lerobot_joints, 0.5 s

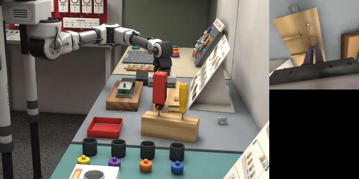R joints -59 93 92 111 -91 -87 38, 706 30 896, 1 1 -100, -100 0 -1, 8. Torso joints 641. Base. Camera 719 -1506 1405, -8 96 -28, 100 9 2
{"j1.pos": -59.0, "j2.pos": 92.7, "j3.pos": 92.2, "j4.pos": 111.3, "j5.pos": -91.0, "j6.pos": -87.2, "j7.pos": 37.9, "grip.pos": 8, "t1.pos": 641.3, "forward.pos": 0.0, "left.pos": 0.0, "turn_left.pos": 0.0}

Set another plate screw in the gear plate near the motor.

{"j1.pos": -62.9, "j2.pos": 95.6, "j3.pos": 89.1, "j4.pos": 114.4, "j5.pos": -94.6, "j6.pos": -88.7, "j7.pos": 38.6, "grip.pos": 7, "t1.pos": 641.1, "forward.pos": -0.1, "left.pos": 0.0, "turn_left.pos": 0.0}
